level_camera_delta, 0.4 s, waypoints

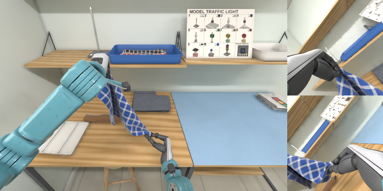R 22 474 378, -82 -11 56, 56 0 83, 0, tips 14 40 125, 20 50 125, 3 49 125. L -140 210 446, -10 76 64, 12 65 -75, 0, tips 15 -41 123, 21 -54 125, 4 -56 124. Base. Head 0 34. Camera 1433, 0 56 83, 100 0 0

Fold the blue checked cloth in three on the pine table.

R516496502495496491500t503518493i500489496m501496497 L493518500501501500500t501494498i499505498m500500500 B500500500 E501500
